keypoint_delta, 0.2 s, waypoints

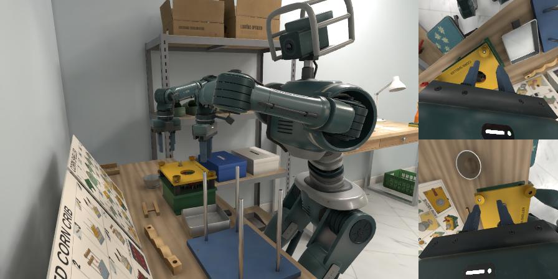R -176 270 1049, -1 100 0, 88 1 47, 37. L -16 266 908, 0 100 1, -36 0 -93, 38. Base. Camera 455, 0 22 98, 100 2 0

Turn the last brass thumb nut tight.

R545493521502500496497500503 L456494480504500498497500501 B500500500
